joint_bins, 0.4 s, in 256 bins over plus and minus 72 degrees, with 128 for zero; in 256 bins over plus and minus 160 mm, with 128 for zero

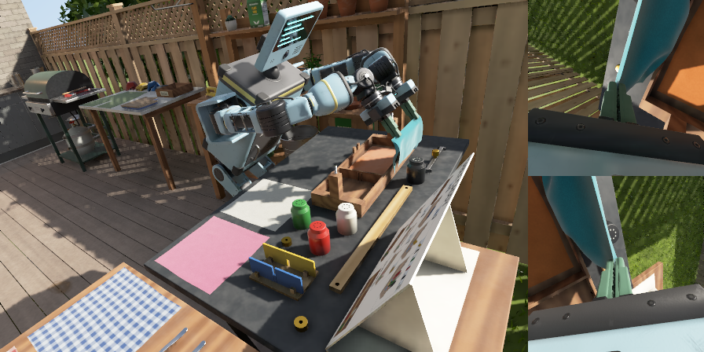R joints 133 19 -88 82 67 -81 -26, 682 -73 974, 58 0 -82, 82 1 58, 2. L joints 135 23 -90 83 70 -79 -27, 684 103 970, 57 1 -82, -82 0 -57, 2. Torso joints 310. Base. Camera 1027 -1084 1425, -61 64 -47, 77 61 -17

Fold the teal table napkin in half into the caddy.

124 131 127 136 124 129 134 0 125 131 127 136 124 129 134 1 128 128 128 128
